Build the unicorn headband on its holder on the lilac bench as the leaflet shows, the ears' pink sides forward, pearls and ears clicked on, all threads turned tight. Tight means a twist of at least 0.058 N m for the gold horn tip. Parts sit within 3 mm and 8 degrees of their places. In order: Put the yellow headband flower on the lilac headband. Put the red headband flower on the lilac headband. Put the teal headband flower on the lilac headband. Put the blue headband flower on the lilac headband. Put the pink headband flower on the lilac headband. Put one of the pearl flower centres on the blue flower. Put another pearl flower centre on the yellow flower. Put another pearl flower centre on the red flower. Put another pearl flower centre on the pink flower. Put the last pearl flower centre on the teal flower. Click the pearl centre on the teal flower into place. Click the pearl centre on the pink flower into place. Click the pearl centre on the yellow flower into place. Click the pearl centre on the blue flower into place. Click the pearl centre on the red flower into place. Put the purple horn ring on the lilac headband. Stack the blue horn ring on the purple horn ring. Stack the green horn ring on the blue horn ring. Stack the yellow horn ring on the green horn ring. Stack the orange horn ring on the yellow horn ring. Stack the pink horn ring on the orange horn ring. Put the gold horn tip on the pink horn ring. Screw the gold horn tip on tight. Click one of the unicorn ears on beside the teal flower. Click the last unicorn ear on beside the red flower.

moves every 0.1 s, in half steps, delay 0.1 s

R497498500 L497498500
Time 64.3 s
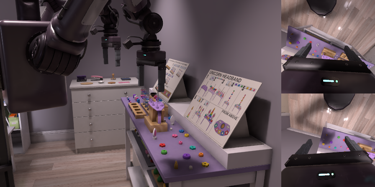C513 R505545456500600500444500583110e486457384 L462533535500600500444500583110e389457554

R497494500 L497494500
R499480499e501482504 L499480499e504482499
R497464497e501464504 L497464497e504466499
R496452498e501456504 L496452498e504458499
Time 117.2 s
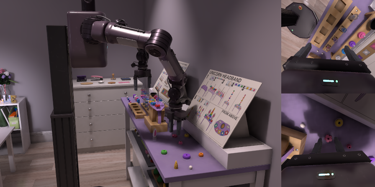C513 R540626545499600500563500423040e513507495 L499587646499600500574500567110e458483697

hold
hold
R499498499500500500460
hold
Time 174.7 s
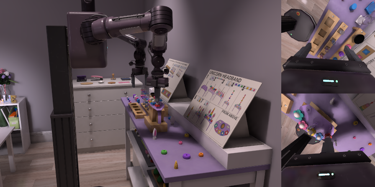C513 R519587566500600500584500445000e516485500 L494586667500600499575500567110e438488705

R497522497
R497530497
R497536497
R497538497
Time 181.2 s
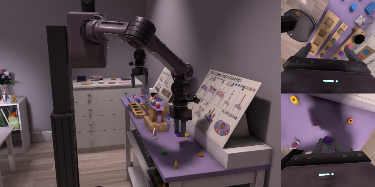C513 R540609509501600500549500413035e495497466 L494586667500600500575500567110e438488705

R472444582
R472442582
R472442582
R472442582500502500500
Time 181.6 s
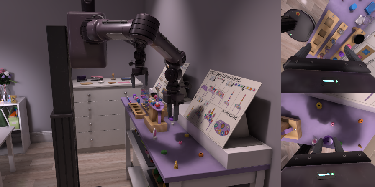C513 R534596528500600500548500412035e500494471 L494586667500600500575500567110e438488705

R471442581e536476548
R472442582e537464555
R472444582501502501500e535446562
R471444581e531438572
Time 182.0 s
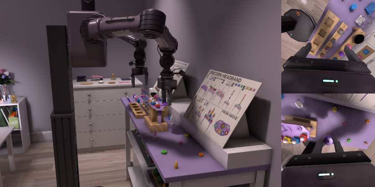C513 R528583546501600500547500412035e507488481 L494586667500600500575500567110e438488705

R474440581e525436578
R471442581e518444576
R472442579500502500500e511444574
R474448572e507454570
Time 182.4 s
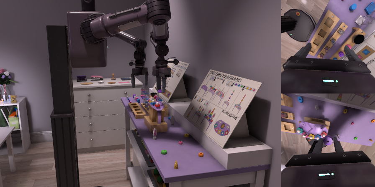C513 R523571565500600500546500411035e513474497 L494586667500600500575500567110e438487705

R479456563e504470558
R484482542
R491506522
R495510507
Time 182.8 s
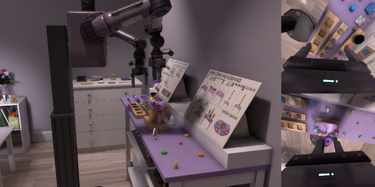C513 R518562579500600499546499411035e514467510 L494586668500600500575500567110e438487705

hold
R497500497
hold
hold
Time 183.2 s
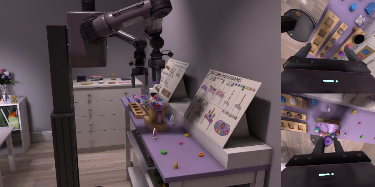C513 R518564580500600499546500411035e515468511 L494586667500600500575500567110e438487705

hold
R500500497
R502500496
hold
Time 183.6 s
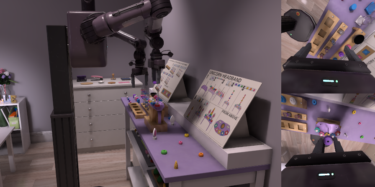C513 R518564580500600499546500411035e515468511 L494586668500600500575500567110e438487705

R499498496
hold
hold
R503508500
